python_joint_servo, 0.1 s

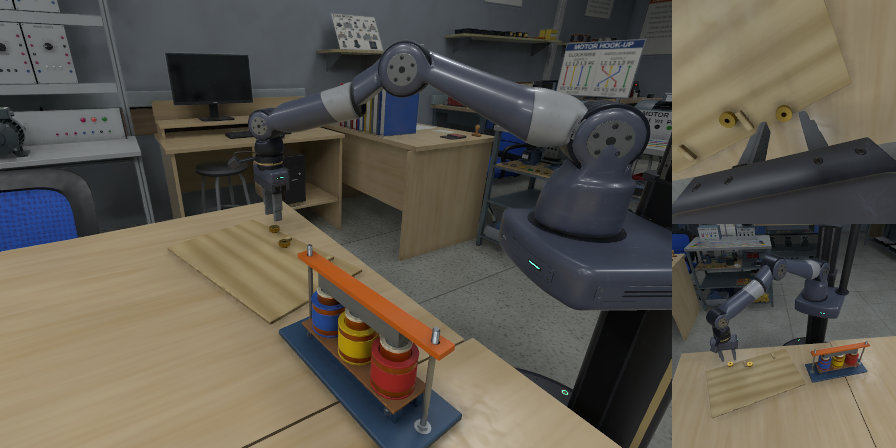R joints 21 78 27 0 75 127, 685 -233 822, 0 0 -100, 54 -84 0, 44. Torso joints 504. Base. Camera 540 636 1160, -2 -92 -39, -100 2 1
arm.servo_j([0.358, 1.360, 0.478, 0.001, 1.302, 2.216])
arm.gripper.move(0.044)
torso.move(0.504)
base.move(0.000, 0.000, 0.000)

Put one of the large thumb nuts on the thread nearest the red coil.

arm.servo_j([0.358, 1.368, 0.481, 0.001, 1.292, 2.216])
